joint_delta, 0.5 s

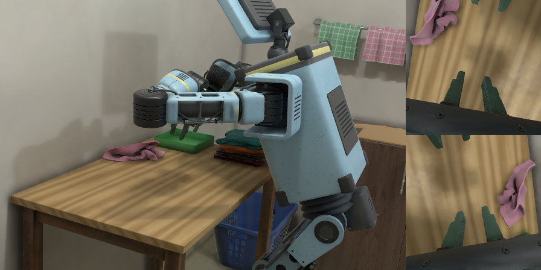R joints 111 28 -83 129 67 -87 8, 411 -28 968, 34 23 -91, 94 -1 34, 29. L joints 111 42 -83 136 -111 83 2, 407 96 967, 34 -22 -91, -94 -1 -35, 30. Torso joints 415. Base. Camera -375 1755 1461, 37 -89 -26, -91 -40 8

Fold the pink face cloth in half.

R495511499483486506499500 L493505493437499451341500
